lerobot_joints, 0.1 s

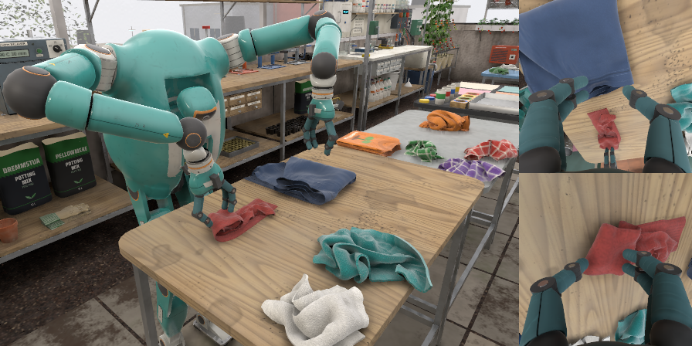R joints 82 64 -88 113 91 -55 -30, 398 -139 856, -2 28 -96, -6 96 28, 49, tips 0 -33 146, 12 32 147, -12 32 147. L joints 103 68 -98 109 -79 71 44, 440 221 952, 0 0 -100, 97 -24 0, 49, tips 0 34 146, 12 -33 147, -12 -32 147. Torso joints 482. Base. Camera 1054 -641 1317, -65 65 -39, 71 71 -1
{"right_j1.pos": 82.0, "right_j2.pos": 63.6, "right_j3.pos": -88.0, "right_j4.pos": 113.2, "right_j5.pos": 90.9, "right_j6.pos": -55.4, "right_j7.pos": -29.5, "right_grip.pos": 39, "right_thumb_x.pos": 0.0, "right_thumb_y.pos": -33.4, "right_thumb_z.pos": 145.6, "right_index_x.pos": 11.5, "right_index_y.pos": 32.3, "right_index_z.pos": 146.8, "right_middle_x.pos": -11.5, "right_middle_y.pos": 32.3, "right_middle_z.pos": 146.9, "left_j1.pos": 103.1, "left_j2.pos": 68.4, "left_j3.pos": -97.9, "left_j4.pos": 108.6, "left_j5.pos": -79.3, "left_j6.pos": 70.8, "left_j7.pos": 44.1, "left_grip.pos": 39, "left_thumb_x.pos": 0.0, "left_thumb_y.pos": 33.6, "left_thumb_z.pos": 145.6, "left_index_x.pos": 11.5, "left_index_y.pos": -32.5, "left_index_z.pos": 146.6, "left_middle_x.pos": -11.5, "left_middle_y.pos": -32.3, "left_middle_z.pos": 146.7, "t1.pos": 482.1, "forward.pos": 0.0, "left.pos": 0.0, "turn_left.pos": 0.0}

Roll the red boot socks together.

{"right_j1.pos": 82.4, "right_j2.pos": 61.8, "right_j3.pos": -89.6, "right_j4.pos": 112.8, "right_j5.pos": 88.1, "right_j6.pos": -55.7, "right_j7.pos": -27.1, "right_grip.pos": 39, "right_thumb_x.pos": 0.0, "right_thumb_y.pos": -33.8, "right_thumb_z.pos": 145.6, "right_index_x.pos": 11.5, "right_index_y.pos": 32.4, "right_index_z.pos": 146.9, "right_middle_x.pos": -11.5, "right_middle_y.pos": 33.0, "right_middle_z.pos": 146.9, "left_j1.pos": 103.0, "left_j2.pos": 68.3, "left_j3.pos": -97.9, "left_j4.pos": 108.6, "left_j5.pos": -79.3, "left_j6.pos": 70.8, "left_j7.pos": 44.1, "left_grip.pos": 39, "left_thumb_x.pos": 0.0, "left_thumb_y.pos": 33.4, "left_thumb_z.pos": 145.6, "left_index_x.pos": 11.5, "left_index_y.pos": -32.8, "left_index_z.pos": 146.6, "left_middle_x.pos": -11.5, "left_middle_y.pos": -32.6, "left_middle_z.pos": 146.7, "t1.pos": 482.2, "forward.pos": 0.0, "left.pos": -0.1, "turn_left.pos": 0.0}
